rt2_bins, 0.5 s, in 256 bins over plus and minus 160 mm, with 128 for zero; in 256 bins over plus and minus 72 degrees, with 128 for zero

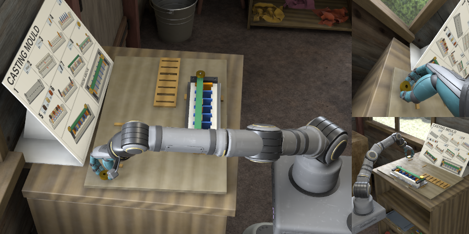R 637 175 29, 0 -1 -100, 86 -51 1, 23, tips 13 21 105, 20 57 105, 5 56 105. Base. Camera 348 1082 1112, 8 -72 -69, -99 -10 -1

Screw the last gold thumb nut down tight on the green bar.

0 128 128 132 128 128 128 240 129 134 126 127 127 127 128 127 127 128 128 128
